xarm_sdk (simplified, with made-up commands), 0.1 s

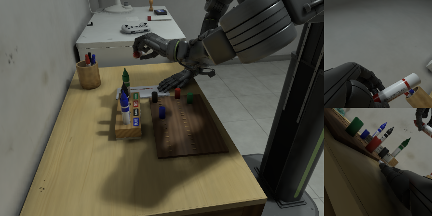R 370 -151 707, 35 21 -91, 79 45 41, 25, tips 46 87 63, 22 121 81, 4 129 86, -15 122 82, -34 103 72. L 510 -66 931, 67 -44 -60, -48 37 -80, 16, tips 12 -25 105, 20 -53 105, 5 -53 106, -9 -36 47, -18 -35 43. Base. Camera 555 682 1195, -13 -83 -54, -99 16 -1
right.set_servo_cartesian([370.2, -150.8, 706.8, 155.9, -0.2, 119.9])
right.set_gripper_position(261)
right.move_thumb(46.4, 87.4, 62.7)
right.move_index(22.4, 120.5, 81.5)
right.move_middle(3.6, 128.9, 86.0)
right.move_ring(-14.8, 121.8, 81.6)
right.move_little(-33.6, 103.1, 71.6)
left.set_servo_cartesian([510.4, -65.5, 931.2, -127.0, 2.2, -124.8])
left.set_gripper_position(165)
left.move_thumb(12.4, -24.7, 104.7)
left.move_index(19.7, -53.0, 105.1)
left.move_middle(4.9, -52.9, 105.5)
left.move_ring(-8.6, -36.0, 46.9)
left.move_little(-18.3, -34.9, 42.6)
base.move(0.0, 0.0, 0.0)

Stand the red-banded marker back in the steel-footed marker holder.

right.set_servo_cartesian([370.1, -151.0, 705.8, 156.2, -0.2, 119.9])
right.set_gripper_position(242)
right.move_thumb(46.4, 87.4, 62.6)
right.move_index(22.7, 119.8, 81.2)
right.move_middle(3.6, 126.4, 88.9)
right.move_ring(-14.8, 120.9, 82.4)
right.move_little(-33.8, 102.8, 71.8)
left.set_servo_cartesian([520.5, -23.0, 924.2, -130.5, 30.9, -128.2])
left.set_gripper_position(1)
left.move_thumb(13.3, -37.3, 101.5)
left.move_index(18.9, -46.6, 103.2)
left.move_middle(4.5, -48.1, 103.6)
left.move_ring(-8.7, -36.2, 46.9)
left.move_little(-18.0, -34.9, 42.5)
